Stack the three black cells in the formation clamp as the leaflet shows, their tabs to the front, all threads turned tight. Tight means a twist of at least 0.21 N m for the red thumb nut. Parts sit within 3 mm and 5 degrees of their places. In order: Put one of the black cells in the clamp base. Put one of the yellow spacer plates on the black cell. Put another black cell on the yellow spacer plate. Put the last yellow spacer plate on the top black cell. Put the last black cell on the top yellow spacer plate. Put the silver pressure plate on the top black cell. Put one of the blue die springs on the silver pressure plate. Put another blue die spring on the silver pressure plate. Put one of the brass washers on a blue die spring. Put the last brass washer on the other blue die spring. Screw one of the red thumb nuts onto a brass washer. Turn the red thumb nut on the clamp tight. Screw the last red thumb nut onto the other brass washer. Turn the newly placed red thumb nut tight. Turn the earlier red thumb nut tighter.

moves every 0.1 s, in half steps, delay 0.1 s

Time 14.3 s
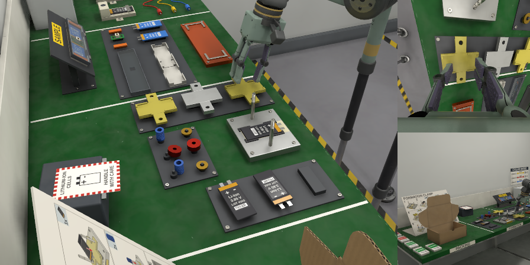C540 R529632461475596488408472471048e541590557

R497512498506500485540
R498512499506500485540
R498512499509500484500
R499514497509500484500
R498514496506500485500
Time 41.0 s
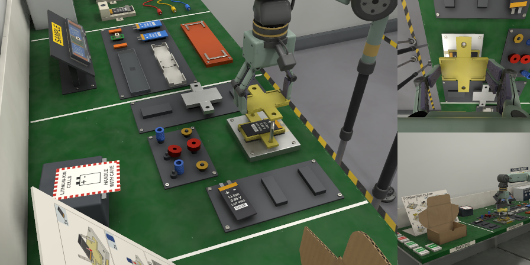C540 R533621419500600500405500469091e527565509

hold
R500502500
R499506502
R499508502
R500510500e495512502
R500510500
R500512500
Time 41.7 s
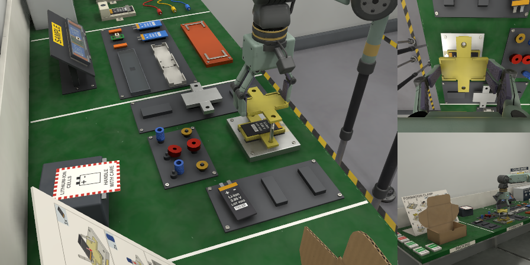C540 R533623419500600499405500469091e526566509

R500512500
R500510500
R500510500
R500510500
R500510500
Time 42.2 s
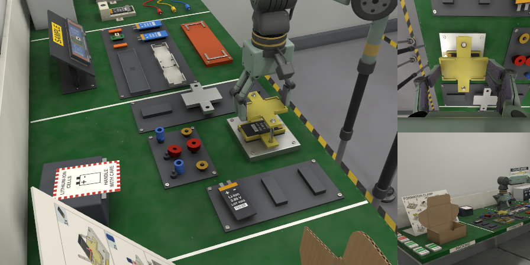C540 R533626419500600500405500469091e526568509

R500510500
R500510500
R500508500
R500506500
R500504500
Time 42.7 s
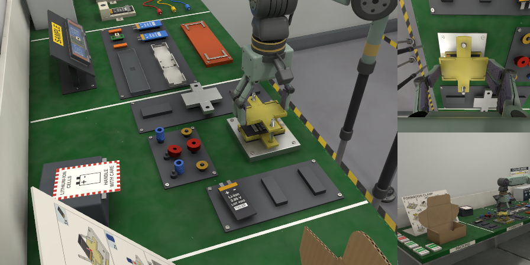C540 R533628419500600500405500469091e525569509

R500500500
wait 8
R501500498
R501504498
R500506500
R500508500
R500510500
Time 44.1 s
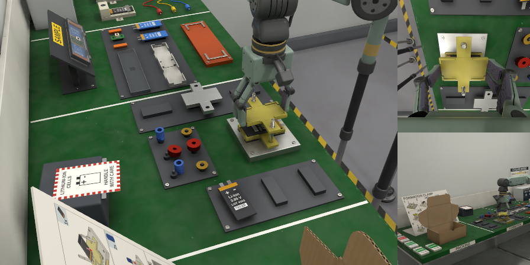C540 R533629419500600500405500469091e525570509

R500512500
R500512500
R500510500
R500510500
R500510500
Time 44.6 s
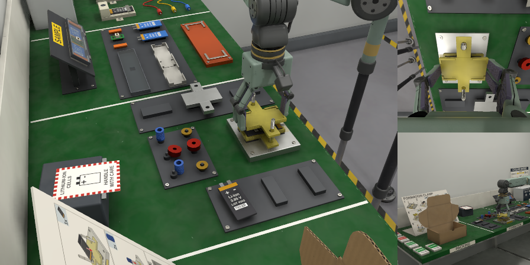C540 R533632419500600500405500469091e525571509

R500512500
R500512500
R500510500
R500510500
R500508500
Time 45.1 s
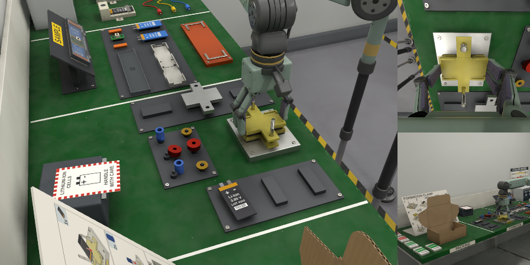C540 R533635419500600500405500469091e524572509

R500508500
hold
hold
hold
R500500500500500500510
R500500500500500500509
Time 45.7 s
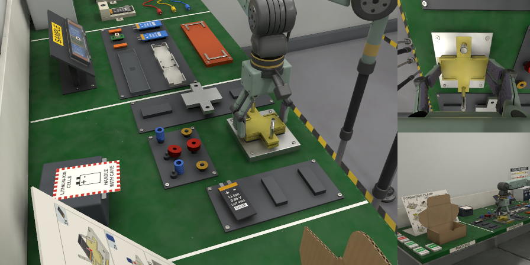C540 R533637419500600500405500469091e524573509

hold
hold
hold
hold
R500490500
R499474497
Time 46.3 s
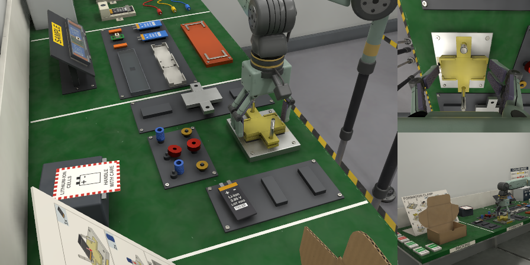C540 R533637419500600500405500469100e524573509

R498448492499500502500
R494430483496500502500
R485428457492498507500
R474438428487496511500
R468464406483494513500e493508439
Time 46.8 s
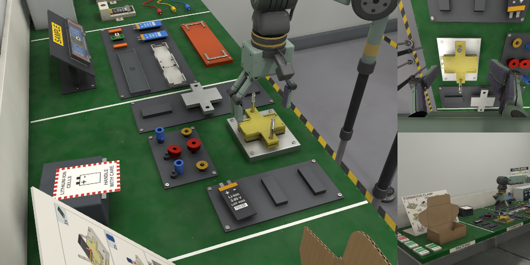C540 R531623414497600496405496469100e526567507

R465484395479494516500e487534433
R464498392479494516500e492532433
R464502390478494518500
R466514398480494519500
R467530408481494517500
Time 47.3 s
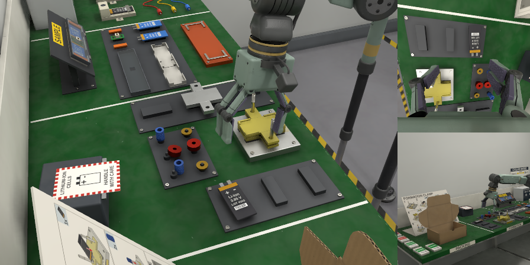C540 R523618387486597479408479466100e525571489

R477552434487496511500
R486566460492498507500
R494556483
R498538496496500502500
R500520500
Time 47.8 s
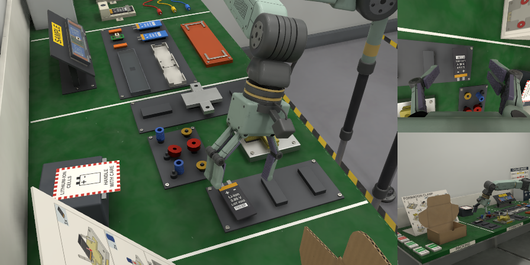C540 R518630372478593470412468466100e524578480

hold
hold
hold
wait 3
R498502499505500496460
R498506499511500493460
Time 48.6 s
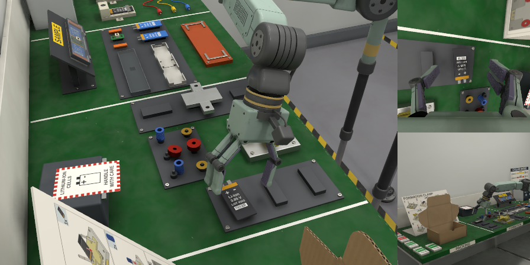C540 R518632372478592469412467466100e524579481

R498508496515500490460
R498510496516500488460
R498510496517500487466
R498510496519500488500
R498508496519500488500
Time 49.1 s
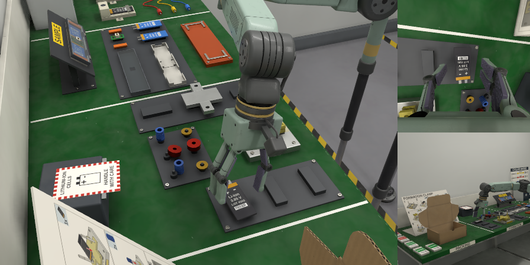C540 R517634371487597481409481463068e526580473

R498508496517500487500
R498508496517500487500
R497510498516500488500
R497514498511500493500
R498516499506500497500
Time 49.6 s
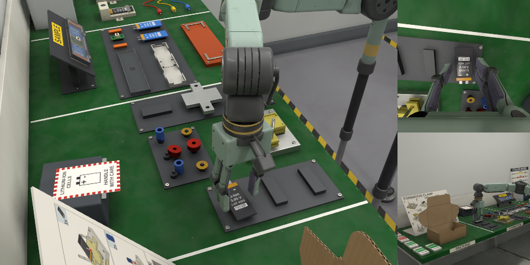C540 R516637370499600497408498461052e530582461

R500510500
R500504500
hold
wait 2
R500500500500500500483
hold
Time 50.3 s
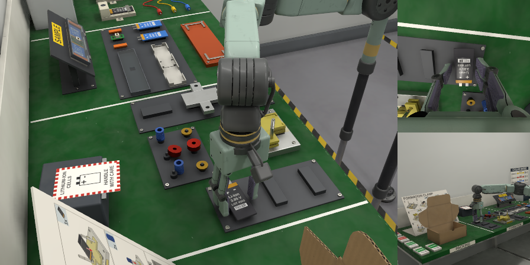C540 R516639370500600500408500461052e531584459

hold
hold
hold
hold
hold
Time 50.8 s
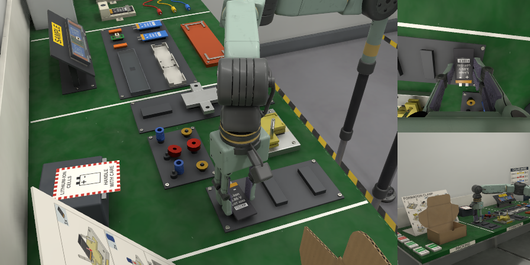C540 R516639370500600500408500461039e531584459

R500500500500500500493
R500500500500500500504
hold
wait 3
R500486500
R500470500
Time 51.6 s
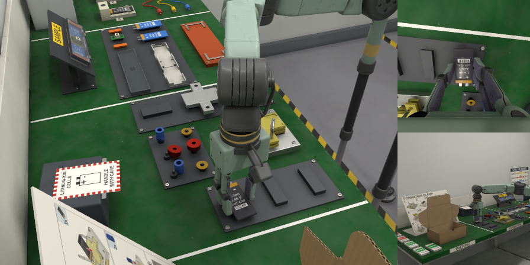C540 R516639370500600500408500461039e531584459

R500444500
R501424503500502500500
R505410512500512500500
R510410524500524500500
R516444546500544500500
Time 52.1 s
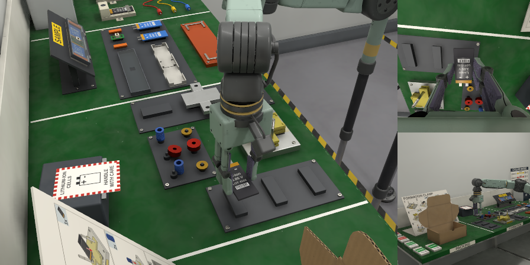C540 R516623371500600500407500464039e533576459

R522478563501562498500
R527498575501572498500
R527502575501572498500
R528502573501572498500
R528502573501574498500
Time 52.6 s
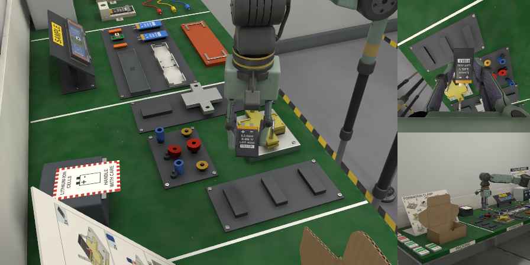C540 R522616387499600499401499517039e528569476

R526502572501572498500
R527502575501572498500e494494572
R528502573501572498500e492508571
R526502572501572498500e499500571
R525510569501570498500e499506566
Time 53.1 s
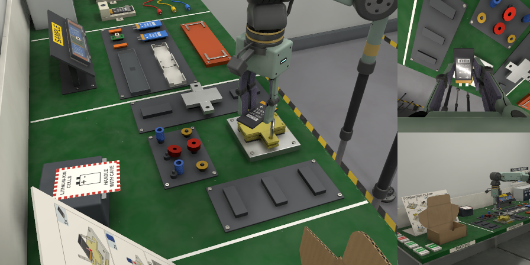C540 R529616407499600500433500574039e526565497

R523522561501562498500e494522559
R513548537501538498500e490534538
R504566514
R500558500
R501538498500500500500
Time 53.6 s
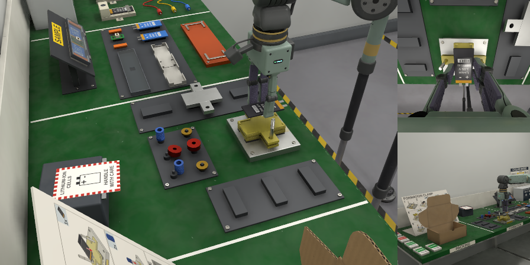C540 R533625419500600500469500595039e525570509

R500516500
hold
R500500500
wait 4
R500502500
R500506500
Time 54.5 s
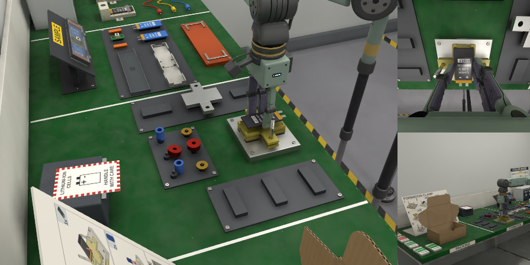C540 R533630419500600500469500595039e524572509

R502508501
R502508501
R500508500
R500508500
hold
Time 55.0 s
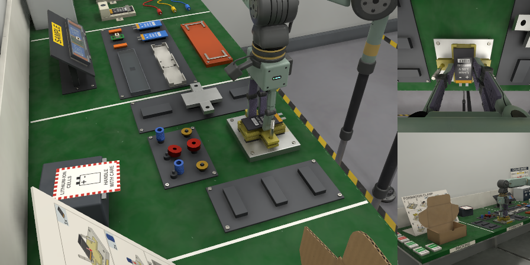C540 R533632419500600500469500595039e524573509

R500502500
R500500500
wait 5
R500500500500500500510
R500500500500500500508
hold
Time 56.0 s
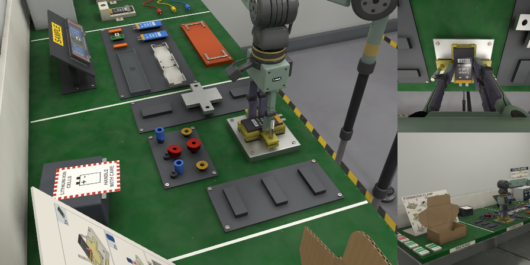C540 R533632419500600500469500595040e524573509

hold
hold
hold
R500486500
R500470500
R500442500
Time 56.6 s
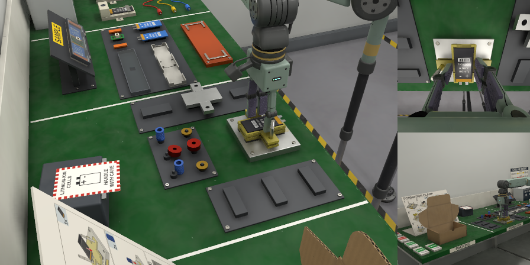C540 R533631419500600500469500595047e524573509

R495424504499494502500
R481436521497472505500
R464462539497448510500
R453486551499434513500
R451496555500428516500
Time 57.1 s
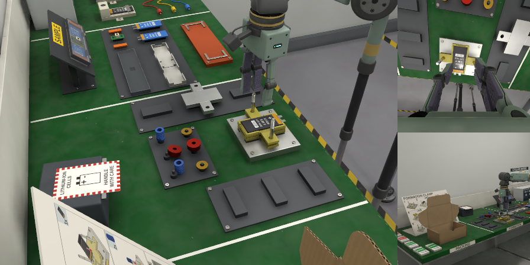C540 R529617423496600498451500587047e526568514

R451500555502428517500
R450502556503426520500
R449502554505426519500
R452500553507430520500e514532556
R451500555509428521500
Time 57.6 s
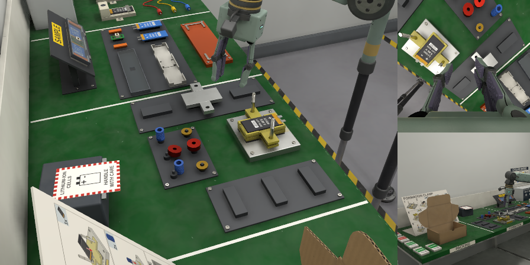C540 R516616437483598492409487539047e529575531

R451502555511430520500
R454510550513434521500
R462524543512444519500
R477550528507466511500
R492568509502488504500
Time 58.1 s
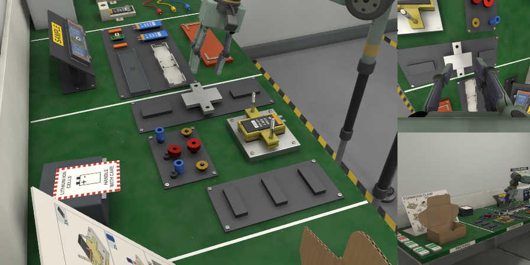C540 R503619451471595487407469478047e534583545

R498562499
R501540498
R502520501
hold
R500500500
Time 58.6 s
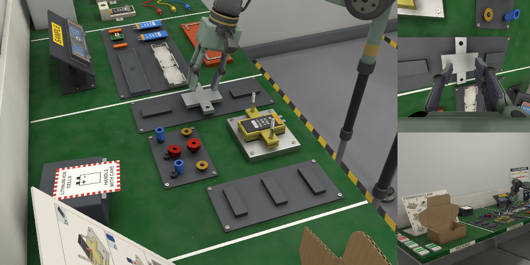C540 R502631452470595487409468473047e534589548

hold
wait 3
R498504499503500495540
R498508499506500490540
R497512498506500485540
R497514498506500485540
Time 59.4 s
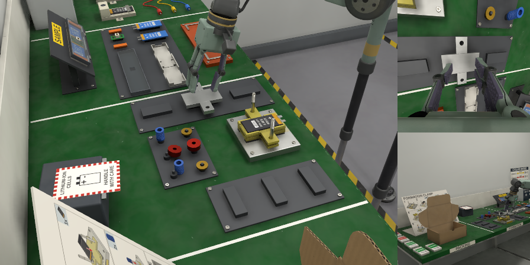C540 R502632452474596489408472473051e533589547

R496514500507500483540
R497514498507500483537
R498514499508500482500
R498514499508500482500
R497512498507500483500
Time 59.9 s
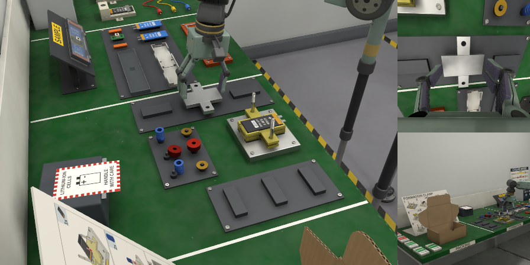C540 R501636452489599495405488471092e530590541

R497514498506500485500
R498518499503500490500
R498520499
R500512500500500500500
hold
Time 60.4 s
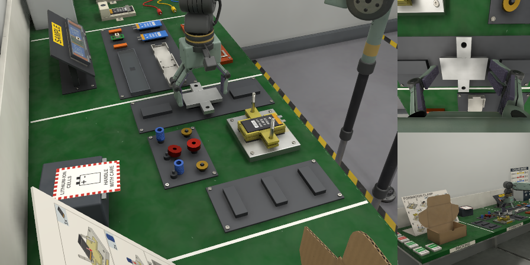C540 R500640451500600500404500471103e528591537

hold
hold
hold
R500500500500500500478
hold
hold
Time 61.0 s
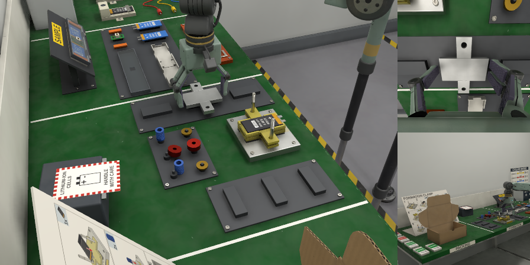C540 R500641451500600500404500471100e528592537

hold
hold
hold
hold
hold
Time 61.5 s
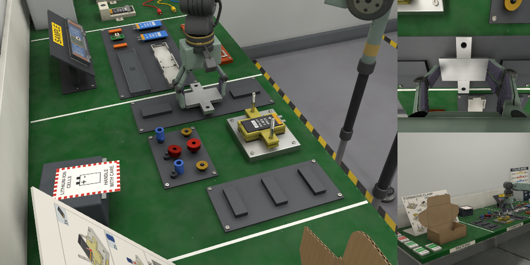C540 R500641451500600500404500471092e528592537

hold
hold
R500488500
R500472500
R506444494e502456492
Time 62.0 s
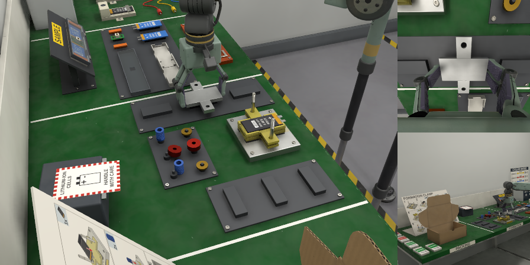C540 R500639451500600500404500471091e528591537

R513422485e503434486
R530418467e500436472
R550424448e495448460
R569448431e489460446
R577470422500498500500
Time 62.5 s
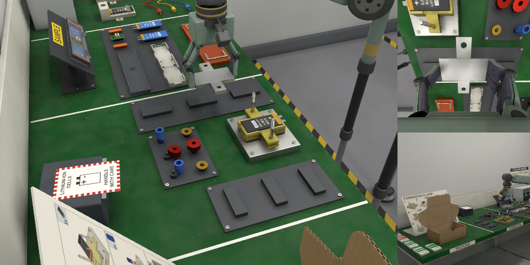C540 R509621443500600500404499471091e528578531

R579488418
R581492417
R575496425
R564500435
R538510462
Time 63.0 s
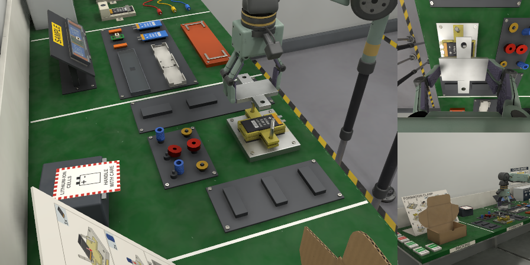C540 R529618422499600500405499470091e525571513

R515518486
R502516497
hold
hold
hold
hold
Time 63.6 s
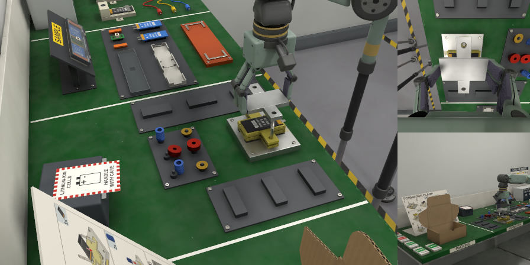C540 R533621419500600500405500470091e524572508

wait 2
R500500500
R499504502500498500500
R499510502
R500512500
R500510500
R500510500
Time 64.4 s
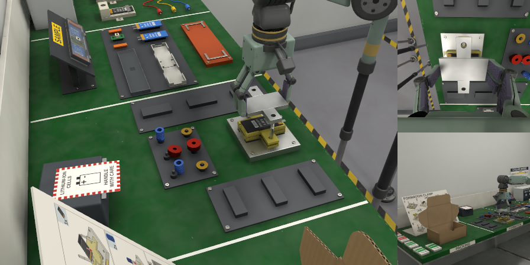C540 R533623419500600500405500469091e524573508

R500510500
R500510500
R500510500
R500510500
R500510500
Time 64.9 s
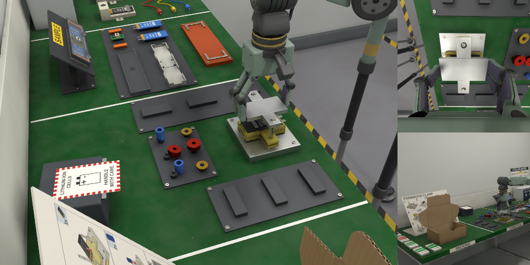C540 R533626419500600500405500469091e524574509

R500510500
R500508500
R500506500
R500506500
R500498500
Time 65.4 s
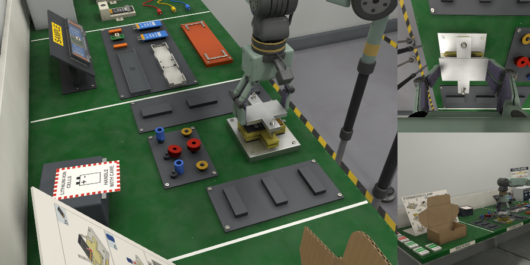C540 R533628419500600500405500469091e523575509

hold
hold
hold
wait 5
R503500499
R503504499
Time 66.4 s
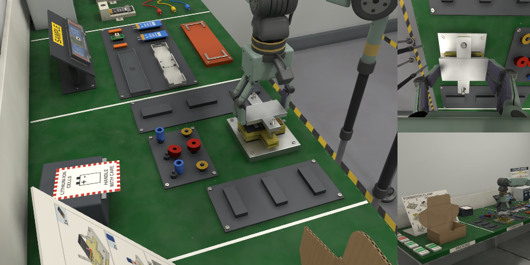C540 R533628419500600500405500469091e523575509

R500506500
R500508500
R500508500
R500510500
R500510500
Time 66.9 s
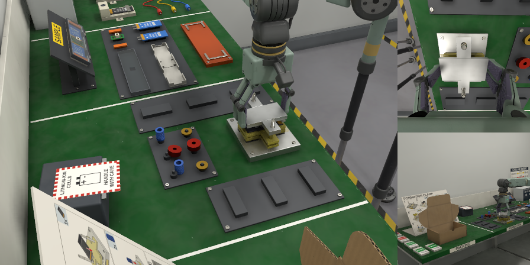C540 R533630419500600500405500469091e523576509

R500510500
R500510500
R500510500
R500508500
R500506500
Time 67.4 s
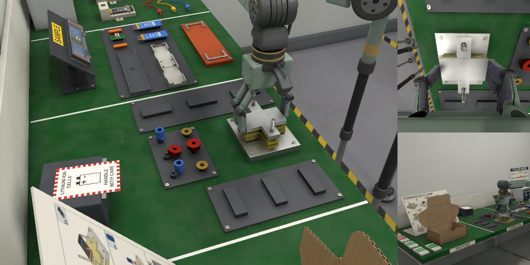C540 R533633419500600500405500469091e523577509

hold
hold
hold
R500500500500502500510
R500500500500502500508
R500500500500500500500
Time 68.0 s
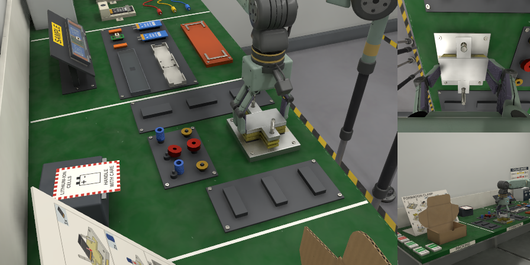C540 R533634419500600500405500470093e523577509

hold
hold
hold
R500488500
R497474501500502500500
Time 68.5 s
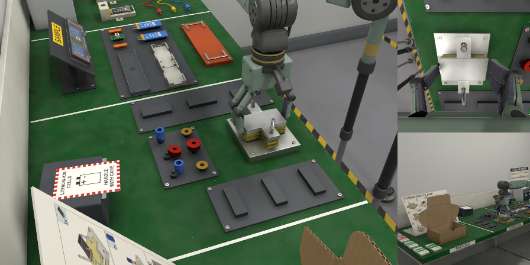C540 R533634419500600500405500470100e523577509

R481460501498512503500
R462456499494528506500
R436470498491546508500
R416488498489560512500
R406500500487566511500
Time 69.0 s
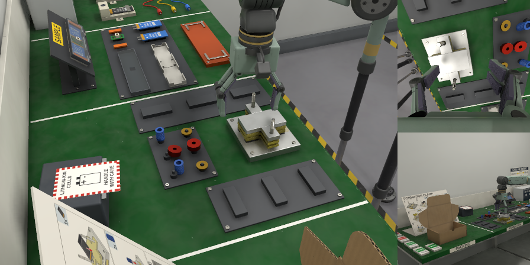C540 R523625418494600496400494495100e524572511

R402500499482568511500
R404500499480566511500
R402498499478568511500
R404500499477568508500
R407500498477564508500
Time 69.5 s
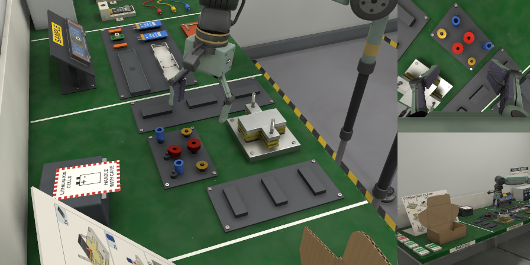C540 R497625418480597487417491556100e525571514

R416504498477556508500
R432508498479546504500
R459518500486528504500
R487524499495510502500
R498516499
